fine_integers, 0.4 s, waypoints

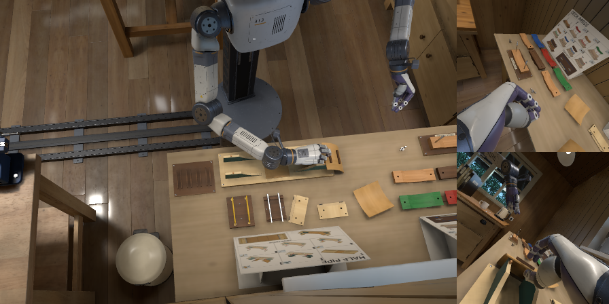R 593 71 98, 17 68 -71, 17 69 70, 22, tips 15 28 125, 24 65 125, 6 66 125, -10 40 66, -22 39 59. L 539 381 202, 54 -57 -62, -43 -82 39, 0, tips 15 -43 124, 24 -51 126, 6 -51 125, -10 -41 61, -21 -40 55. Base. Camera 954 -473 1528, -33 13 -94, 34 94 1
59335,7147,9839,3371,28019,11532,2228,1474,2802,12456,2381,6506,12530,645,6553,12491,-968,4028,6607,-2151,3916,5940,53939,38056,20201,23951,-3634,9245,0,1515,-4280,12440,2371,-5124,12560,589,-5060,12509,-1007,-4087,6103,-2123,-3967,5527,0,0,0

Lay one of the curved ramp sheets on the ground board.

59927,9801,8588,3395,28004,11656,2214,1461,2795,12417,2386,6524,12534,643,6571,12498,-969,4031,6614,-2133,3916,5948,53941,38073,20191,23950,-3634,9244,18,1526,-4626,12339,2313,-4883,12466,578,-4857,12481,-1019,-4082,6107,-2082,-3972,5534,-3,-18,1
